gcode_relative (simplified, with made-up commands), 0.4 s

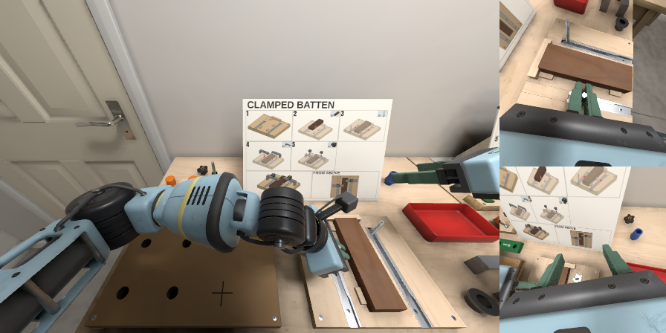R 472 -341 187, 67 26 -70, 37 -93 0, 72. L 370 -194 51, 4 -70 -71, -100 -5 -1, 6. Base. Head 0 40. Camera 215 0 421, 77 0 -64, 0 -100 0

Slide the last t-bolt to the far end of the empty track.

T2 G91 G1 X6.3 Y0.0 Z3.9 A0.0 B0.0 C0.0 S0.2
